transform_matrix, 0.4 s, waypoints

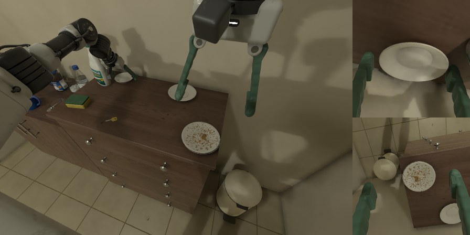R 433 32 1256, 0 0 -100, 0 100 0, 124. L 821 569 978, 49 9 -87, -18 98 0, 123. Camera 193 26 1446, 65 23 -73, 33 -94 0
right matrix: -1.000 -0.001 0.001 0.433 -0.001 1.000 0.000 0.032 -0.001 0.000 -1.000 1.256; gripper: 0.124
left matrix: -0.854 -0.176 0.489 0.821 -0.152 0.984 0.089 0.569 -0.497 0.001 -0.868 0.978; gripper: 0.123

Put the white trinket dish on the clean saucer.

right matrix: -1.000 -0.001 0.001 0.433 -0.001 1.000 0.000 0.032 -0.001 0.000 -1.000 1.255
left matrix: -0.852 -0.169 0.495 0.821 -0.145 0.986 0.088 0.570 -0.503 0.003 -0.864 0.978; gripper: 0.096
